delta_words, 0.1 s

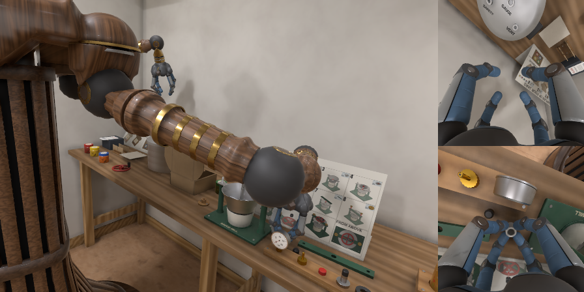R 267 494 752, -13 99 -10, -38 4 93, 20, tips 0 -20 177, 20 0 177, 0 19 176, -19 0 177. L -329 75 1564, 13 94 31, -64 32 -70, 69, tips 0 45 179, 45 0 179, 0 -44 179, -44 0 178. Base. Camera 1304, 2 25 97, 100 -8 0

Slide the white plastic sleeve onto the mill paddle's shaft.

R close 16t500507496i489500494m500490495r512500494 L right 0 close 1t500500500i500500500m500500500r500500500 B500500500
